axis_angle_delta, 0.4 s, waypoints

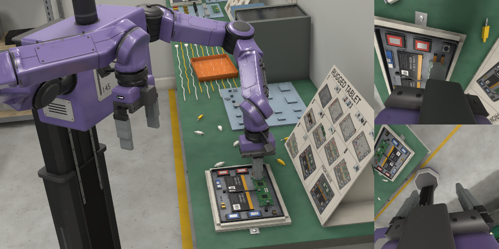R 369 -248 334, 0 0 -100, 0 -100 0, 94. L 487 116 32, 0 0 -100, 84 55 0, 0. Base. Camera 1003 -1065 882, -47 75 -46, 87 49 -8

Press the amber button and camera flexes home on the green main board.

right position: 0.1 0.0 -0.1; rotation: 0.50 0.83 -0.23 0.1
left position: 0.0 0.0 0.2; gripper: 0.0
base: 0.0 0.0 0.0
